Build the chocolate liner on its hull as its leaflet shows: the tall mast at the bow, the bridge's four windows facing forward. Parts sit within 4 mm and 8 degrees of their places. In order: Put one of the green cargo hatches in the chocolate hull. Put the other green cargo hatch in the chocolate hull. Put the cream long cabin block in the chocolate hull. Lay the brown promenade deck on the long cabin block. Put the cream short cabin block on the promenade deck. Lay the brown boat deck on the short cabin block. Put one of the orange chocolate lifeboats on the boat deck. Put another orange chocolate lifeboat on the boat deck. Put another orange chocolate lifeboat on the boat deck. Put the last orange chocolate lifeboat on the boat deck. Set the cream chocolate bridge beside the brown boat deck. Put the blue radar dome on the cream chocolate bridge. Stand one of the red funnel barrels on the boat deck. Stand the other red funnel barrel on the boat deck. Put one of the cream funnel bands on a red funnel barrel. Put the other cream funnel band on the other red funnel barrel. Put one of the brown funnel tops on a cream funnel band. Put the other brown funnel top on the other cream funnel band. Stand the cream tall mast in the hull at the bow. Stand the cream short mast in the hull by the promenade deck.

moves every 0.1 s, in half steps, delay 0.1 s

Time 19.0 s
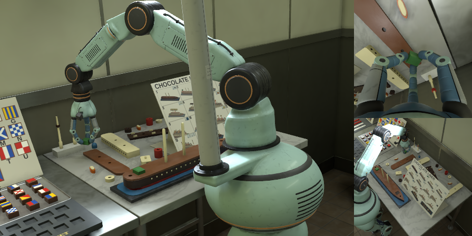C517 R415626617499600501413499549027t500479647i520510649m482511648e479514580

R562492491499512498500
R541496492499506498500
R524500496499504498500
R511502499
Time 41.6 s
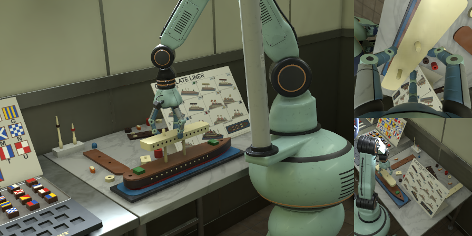C517 R489613579503600498436503577068t500455648i535521647m464521647e543482576

R500548500
R500540502
R501530502
R502522500
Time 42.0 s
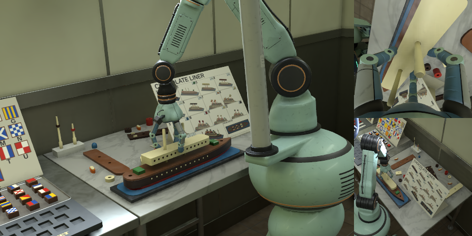C517 R489625580503600498436504577068t500455648i535521647m464521647e533488578

R500514500
R500506500
R500500500
hold
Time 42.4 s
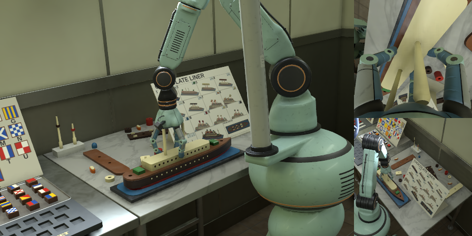C517 R489628580503600498436503577068t500455648i535521647m465521647e531489578

hold
R500502500t500513498i499499500m501499500
Rt500504500i500499500
R500500500t500499500i501500500m499500500
Rt500496500i503500500m497500500
Rt500495500i505501500m495501500
Rt500491499i512505500m489505500
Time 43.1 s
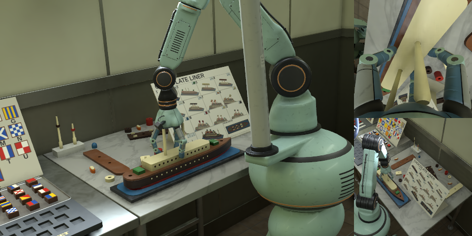C517 R489628580503600498436503577073t500452648i536523647m463522647e531490578

Rt500494499i512505500m488505500
Rt500498499i508503500m493504500
Rt500501499i502501500m498501500
R500500500502500500500i499499500m501500500
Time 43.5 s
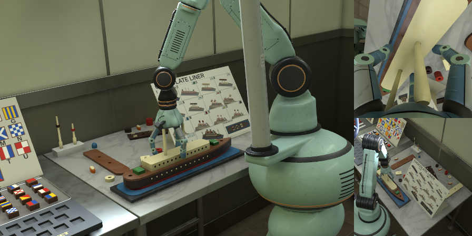C517 R489628580503600498436503577092t500446647i547527647m453527647e531490578

R500496500
R500486500
R500474500
R500454500
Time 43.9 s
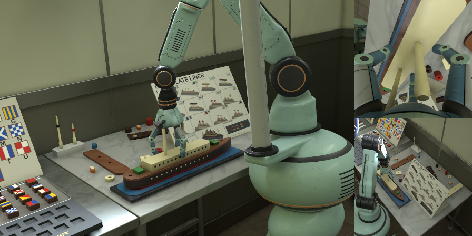C517 R489626580503600499436503577091t500447647i546526647m453527647e533488578

R498442501500502500500
R484452517500510500500
R467466537500520498500
R453480559500532498500
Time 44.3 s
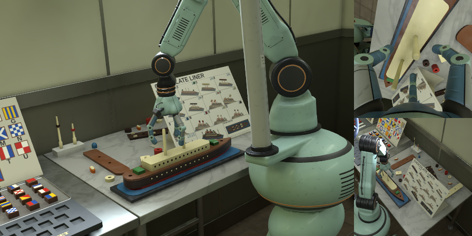C517 R487616582502600499440502580091t500447647i546526647m453527647e539484578

R446490573502544500500
R445496577504550501500
R446500573504552499500
R439504566504556501500
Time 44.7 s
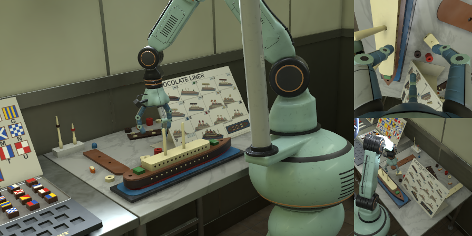C517 R477613596503600499465502594091t500447647i546526647m453527647e535488583

R433508556504558501500
R427512547504558501500
R420516533504558501500
R419518520503556503500
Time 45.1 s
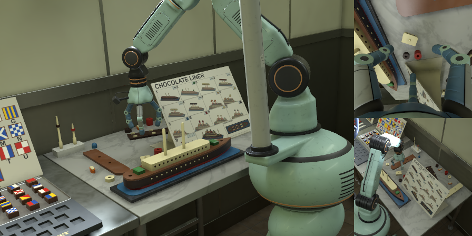C517 R462615609503600500509500600091t500447647i546526647m453527647e525497589

R417522511503556503500
R414530506503556503500
R417538505503552503500
R423548504503548503500
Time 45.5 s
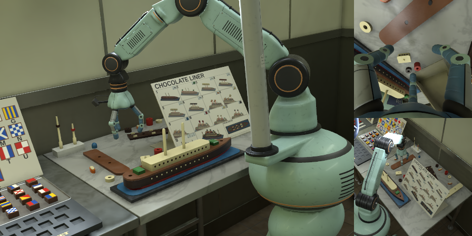C517 R444620612503600501550498587091t500447647i546526647m453527647e513510591

R435556505501542502500
R455556506501532502500
R474552506501522502500
R487538503501514502500
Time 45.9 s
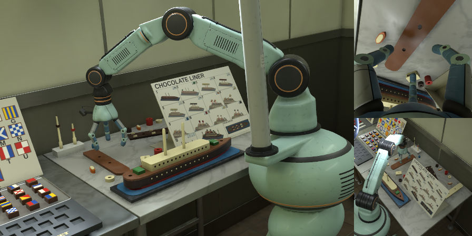C517 R430633614503600502576497565091t500447647i546526647m454527647e501529592

R496524501501508502500
R500512500
hold
hold
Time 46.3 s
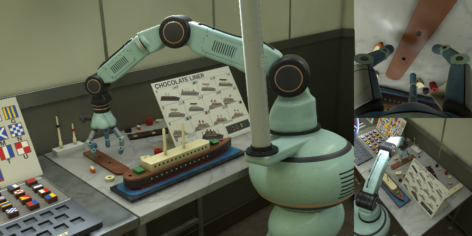C517 R429638614502600502580497561091t500447647i546526647m454527647e501531592

hold
hold
R500506500
R500516500498502500500
R502526500
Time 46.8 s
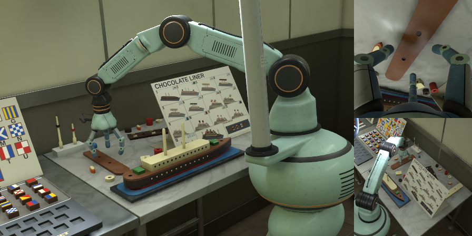C517 R429638614502600502580497561091t500447647i546526647m454527647e500531592

R502532500
R502532500
R500526500
R500518500
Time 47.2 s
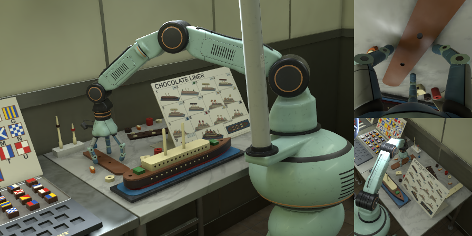C517 R429645614502600501580498560091t500447647i546526647m454527647e499535593

R500510500
hold
R500504500500500500500m501499500
hold
hold
Rt500505500i496498500m504498500
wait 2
Rt500505500i496498500m504497500
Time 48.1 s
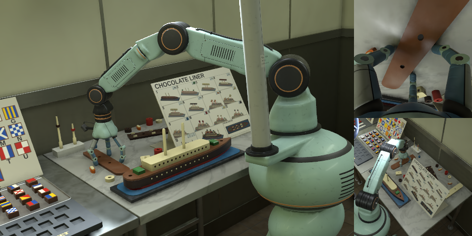C517 R429646614501600501580498560085t500450647i543525647m455526647e499536593

Rt500505500i496498500
Rt500505500i496498500m504497500
Rt500499500i496497500m504498500
Rt500499500i500499500m504498500
Rm504498500
Rm504498500
Ri500501500m504498500
hold
Rt500504500i495498500m504497500
Rt500510499i487493498m512493498
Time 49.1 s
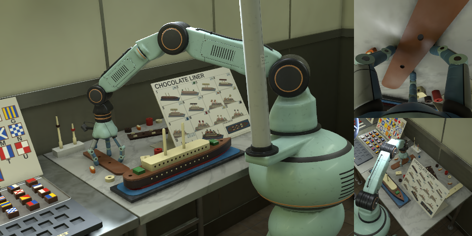C517 R429646614501600501580498560081t500450647i542524647m459524647e499536593

Rt500517497i480488495m520488495
Rt500518497i481488495m520488495
R502502500t500520496i483488495m517488495
R502496500t500521496m513488496
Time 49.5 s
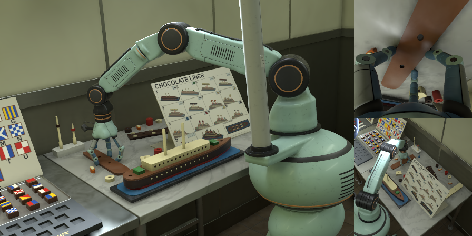C517 R429646614501600501580499560063t500452646i528521644m472521644e499536593

R502490500
R502486500m507490497
R500476500500498500500
R500468500500496500500
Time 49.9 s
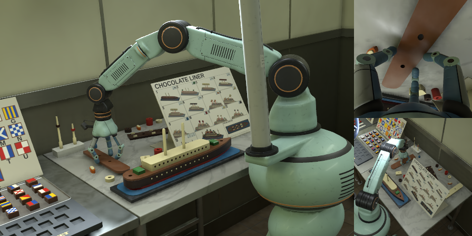C517 R429644614502600501580498560056t500454646i523521644m477521644e499535593

R502452499500490500500i495488497m506488497
R509432496500478500500
R518416492500464500500
R532410487500452500500
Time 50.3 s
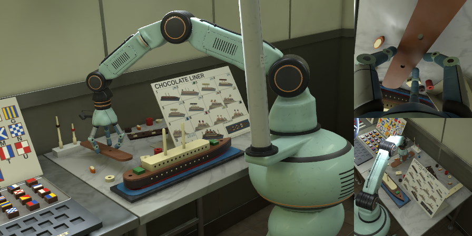C517 R430632614501600502572498570056t500454646i523521644m477521644e502528592

R543414481500444500500
R553426476500442500500
R562436473500440500500
R569444471502438500500
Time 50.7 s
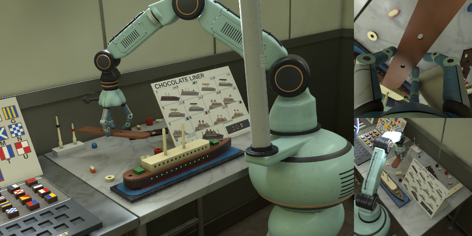C517 R440614609500600502537498593056t500454646i523521644m477521645e512510589

R573452470502436500500
R575460468502438499500m506487496
R580466465502438499500
R582472464502440499500
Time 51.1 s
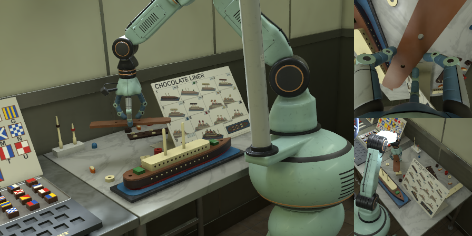C517 R457604603497600504489496599056t500454646i522521644m477521644e527494584

R584478464502442499500
R584482464502448499500
R580486465501456496500
R569490471501466496500
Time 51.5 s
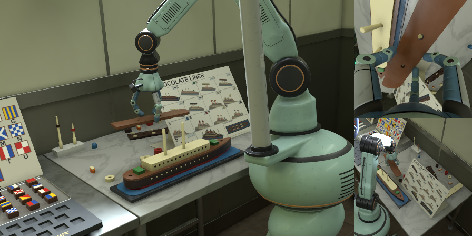C517 R477599594495600505446493584056t500454646i522521644m477521644e546481578

R550496479500478498500
R532498485500488498500
R516500492
R507500497
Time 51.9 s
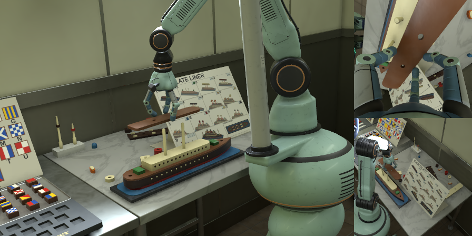C517 R485599591496600505437493577056t500454646i522521644m477521644e552479577

Rt500519497m505486496
hold
hold
hold
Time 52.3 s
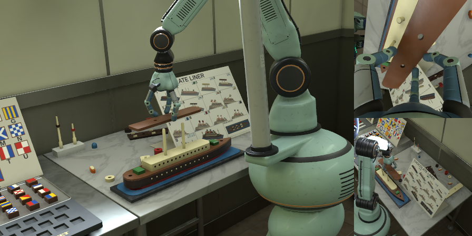C517 R485599590496600505437494577056t500453647i522521644m477521645e552478577

R503498495
R509498490
R512500482500500502500
R516500477
R518500476500500502500
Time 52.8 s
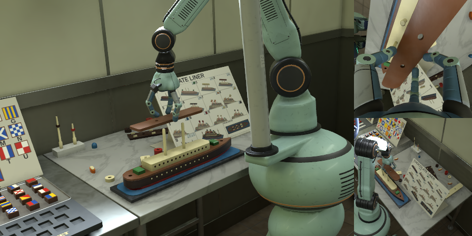C517 R487599588496600505437493578056t500453647i522521644m477521645e554478576

R520500476
R518502477500500502500
R514502483
R509502488
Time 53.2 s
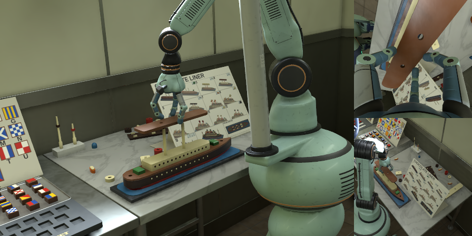C517 R491599582494600505437492578056t500453647i522521644m477521645e558476574

R506502493500500500500
R503504497
R500506500i496487497m506485495
R500508500
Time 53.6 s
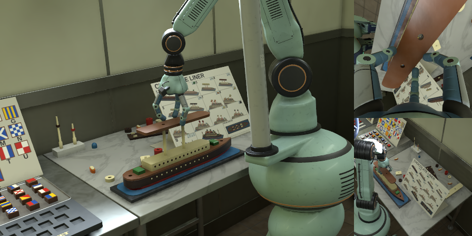C517 R492600581493600505437492578056t500453647i522521644m477521645e558476574

R500508500
R500506500
R500506500
hold
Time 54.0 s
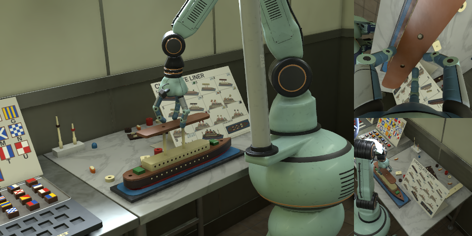C517 R492602581493600505437492578056t500453647i522520644m477520644e557477574

hold
hold
R500506500
R500516500
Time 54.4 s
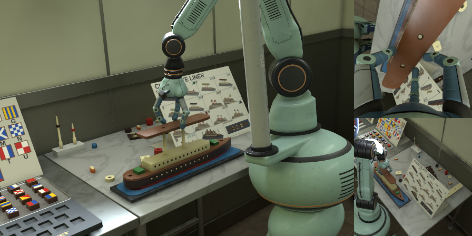C517 R492602581493600505437492578056t500453647i522520644m477520644e556477574

R500528498
R500538498m505485496
R500550500
R500556500
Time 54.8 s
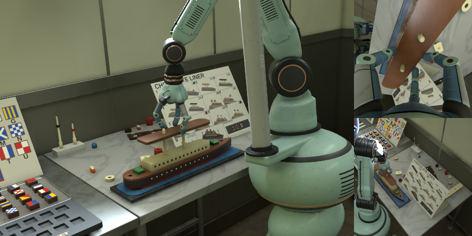C517 R492608581494600505437492578056t500453647i522520644m477520644e551478575

R500552498
R500544498
R502534499
R500526498
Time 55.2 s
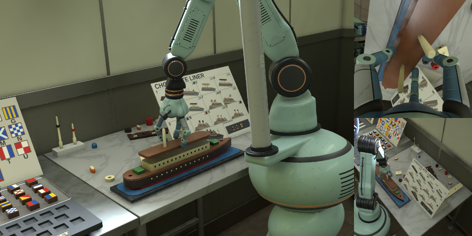C517 R492621581494600505437492577056t500453647i522520644m477520644e540484576

R500514500
R500508500
hold
hold
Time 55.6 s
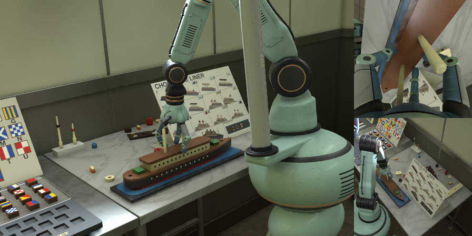C517 R492624581494600505437492577056t500453647i522520644m477520644e538485577

hold
Rt500510499i498495499m504494498
Rt500499500i501500500m501500500
Rt500498500i502501500m498501500
R500500500t500496500i504502500m496502500
Rt500490500i517507501m483507501
Rt500487500i521507502m479507502
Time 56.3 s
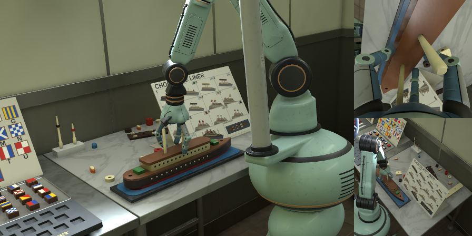C517 R492624581494600505437492577061t500450647i525521644m475522644e538485577

Rt500493500m482505502
Rt500502500i511502501m489502501
Rt500506500m495500500
Ri503500500
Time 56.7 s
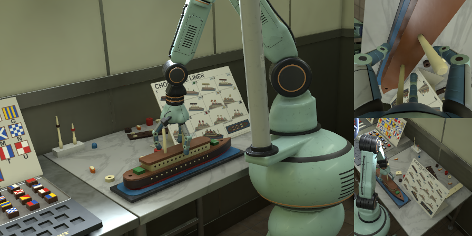C517 R492624581494600505437492578092t500442647i544527646m455527647e538485577

hold
hold
R500492500
R500478500502498500500
R501454502502496500500
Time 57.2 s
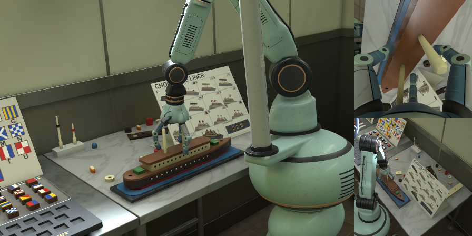C517 R492623581493600505437492577092t500445647i546527646m454527646e540484576

R503430507500492500500
R502410517500488498500
R503396530500484498500
R505394546500482498500
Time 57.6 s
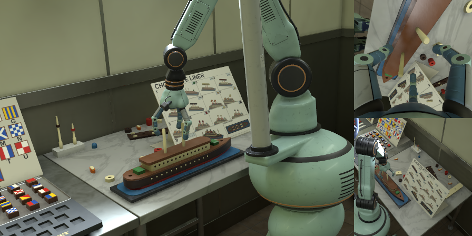C517 R492609583493600506433491574092t500445647i546527646m454527646e551479575

R506400561501480496500
R507408574501478496500
R509418584501476496500
R511432593501476496500
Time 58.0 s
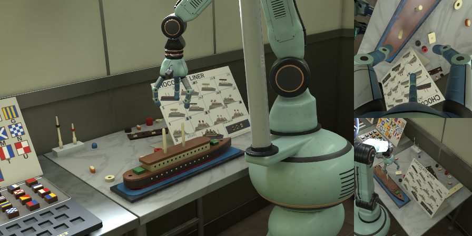C517 R493587596493600505422492562092t500445647i546527646m454527646e567474575

R509440601503476497500
R510450607503474497500
R511462611501472496500
R512470614503472497500
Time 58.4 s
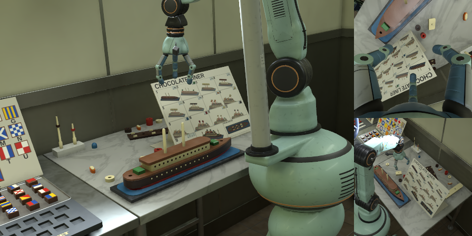C517 R496573617494600504412493546092t500445647i546527646m454527646e569474576

R514478616503472497500
R513486618503470497500
R513496620503470497500
R513504620503470497500
